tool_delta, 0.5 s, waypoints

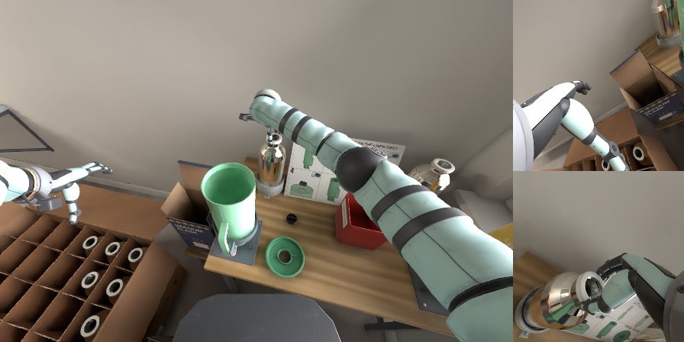R 68 439 555, 4 100 1, 48 -3 88, 44, tips 12 8 104, 18 64 105, 3 64 105. L -391 381 252, 0 100 0, 0 0 -100, 81, tips 13 31 89, 18 -110 90, 3 -111 91. Base. Head 0 45. Camera 735, 0 75 66, 100 0 0

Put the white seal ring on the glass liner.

R500499506500500500489t500503500i500498500m500500500 L500500500500500500500t500500500i500500500m500500500 B500500500
